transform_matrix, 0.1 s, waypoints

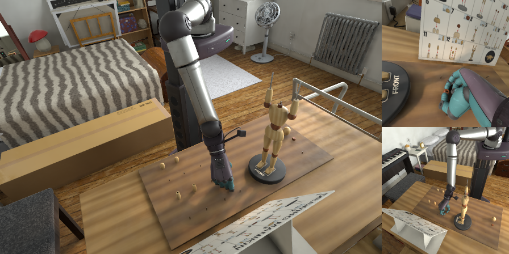R 501 -362 5, 21 18 -96, 64 -77 0, 2, tips 18 34 106, 18 58 108, 6 44 66, -10 40 59, -21 40 53. Base. Camera 764 -793 721, -55 53 -64, 74 67 -8
matrix: 0.739 0.638 0.214 0.501 0.613 -0.770 0.179 -0.362 0.279 -0.002 -0.960 0.005; gripper: 0.002; thumb: 0.018 0.034 0.106; index: 0.018 0.058 0.108; middle: 0.006 0.044 0.066; ring: -0.010 0.040 0.059; little: -0.021 0.040 0.053
base: 0.000 0.000 0.000

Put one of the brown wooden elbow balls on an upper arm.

matrix: 0.735 0.644 0.215 0.501 0.618 -0.765 0.180 -0.362 0.280 0.001 -0.960 0.021; gripper: 0.000; thumb: 0.018 0.037 0.103; index: 0.019 0.052 0.104; middle: 0.006 0.045 0.063; ring: -0.010 0.040 0.057; little: -0.021 0.041 0.052
